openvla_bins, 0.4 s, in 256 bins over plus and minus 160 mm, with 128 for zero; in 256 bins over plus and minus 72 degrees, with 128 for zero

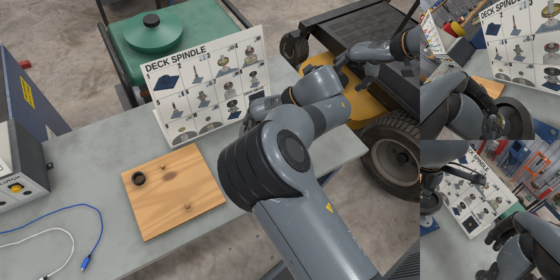R 372 -159 724, 1 52 86, -73 -58 36, 44, tips 17 17 123, 26 77 125, 6 77 125, -13 40 67. L 140 -44 770, 0 52 85, 100 8 -5, 15, tips 17 -26 124, 24 -58 125, 6 -58 125, -13 -40 67. Base. Camera 822, -1 -52 -85

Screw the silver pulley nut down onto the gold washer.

128 128 128 128 128 128 115 128 128 128 128 128 128 128 128 128 128 128 128 127 128 128 128 155 172 1 129 120 126 128 133 126 128 130 126 128 128 124 128 128 128
